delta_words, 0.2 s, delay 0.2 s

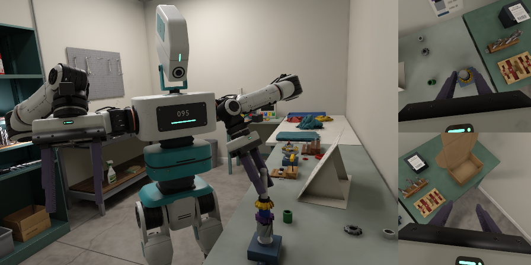R -247 203 458, 13 88 -45, -96 0 -27, 72. L 177 321 745, 35 90 -27, -61 0 -79, 48. Base. Camera 1325, -1 19 98, 100 7 0

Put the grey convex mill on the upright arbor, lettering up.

R right 0 L right 23 up 79 away 6 ccw 4 open 24 B500500500
